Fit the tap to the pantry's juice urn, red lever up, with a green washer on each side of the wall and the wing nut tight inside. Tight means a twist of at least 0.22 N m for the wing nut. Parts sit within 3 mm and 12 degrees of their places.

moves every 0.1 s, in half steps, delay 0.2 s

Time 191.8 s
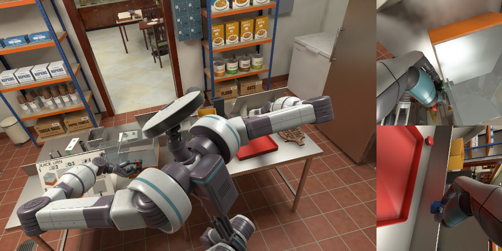C537 R600762601532572561407510536000t521547652i525569654m509555580e631658468 L390757499592501538499400504009t522463653i524423654m509444579e330685372

R442490499490502499500
R444490500490502499500
R444490502490502499500
R442490501490502499500
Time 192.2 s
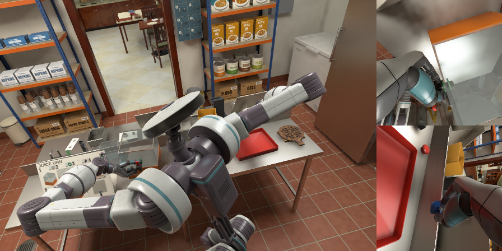C537 R588760600533577555408514537000t521547652i525569654m509555580e623637484 L390757499592501538499400504009t522463653i524423654m509444579e330685372

R440490500490502499500
R438492500490502499500
R435490501490502499500
R432488500488502499500
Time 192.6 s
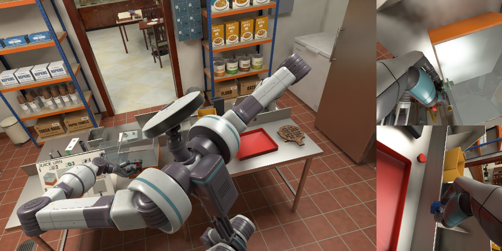C537 R576758600535580549409517537000t521547652i525569654m509555580e609620500 L390757499592501538499400504009t522463653i524423654m509444579e330685372

R425486501487502501500
R423484500488502499500
R418482499486502498500
R412480497484504498500
